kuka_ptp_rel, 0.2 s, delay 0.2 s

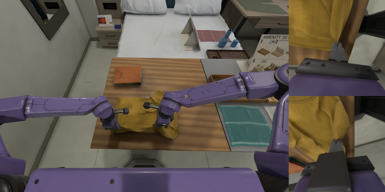R joints 103 35 54 125 73 59 -15, 341 -69 117, -8 18 -98, -99 10 10, 3. L joints 87 55 61 125 60 69 -38, 341 147 78, -9 -17 -98, -100 2 9, 2. Torso joints 814. Base. Head 0 57. Camera 120 0 737, 54 0 -84, 0 -100 0

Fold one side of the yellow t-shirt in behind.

R: PTP_REL {A1 -2.38, A2 -1.92, A3 0.98, A4 -6.89, A5 5.76, A6 3.63, A7 -10.46}
R: GRIP(1.9)
L: PTP_REL {A1 -0.97, A2 -2.53, A3 0.71, A4 -5.15, A5 4.99, A6 1.78, A7 -4.68}
L: GRIP(1.1)
